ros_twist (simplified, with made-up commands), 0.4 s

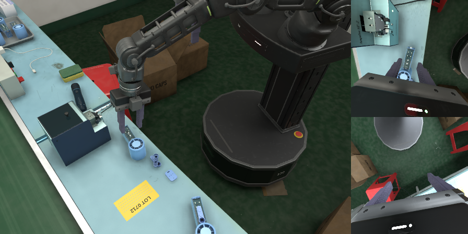R 461 28 279, 0 0 -100, 0 100 0, 110. L 723 182 77, 14 5 -99, -98 -14 -15, 48. Camera 808 761 746, -26 -62 -74, -92 38 0

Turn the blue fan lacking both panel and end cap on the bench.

right_twist: {linear: {x: 0.000, y: 0.000, z: 0.000}, angular: {x: 0.00, y: 0.00, z: 0.00}}
right_gripper: {position: 0.110}
left_twist: {linear: {x: 0.015, y: 0.006, z: -0.088}, angular: {x: 0.01, y: -0.02, z: 0.02}}
left_gripper: {position: 0.048}
